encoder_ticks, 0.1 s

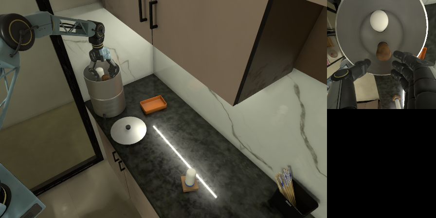R joints -27 52 -14 67 13 62 43, 855 277 341, 0 0 -100, 86 -52 0, 58, tips 0 -42 176, 30 40 178, 0 40 178, -30 39 178. Torso joints 694. Camera 161 -621 1141, 58 39 -72, 56 -83 1
1746,2637,1890,2816,2190,2753,2537,58,0,-42,176,30,40,178,0,40,178,-30,39,178,694

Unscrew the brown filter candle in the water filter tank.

1713,2642,1836,2818,2237,2757,2764,58,0,-42,176,30,40,178,0,40,178,-30,40,178,694
